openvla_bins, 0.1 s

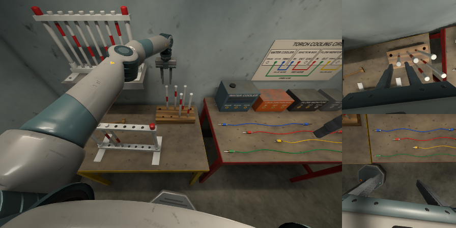R 583 75 388, 0 65 76, 99 11 -10, 128. L -31 -232 825, 0 65 76, 100 5 -3, 42. Base. Camera 826, 0 -65 -76

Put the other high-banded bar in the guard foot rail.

128 128 128 128 128 128 255 127 128 127 128 128 128 84 128 128 128
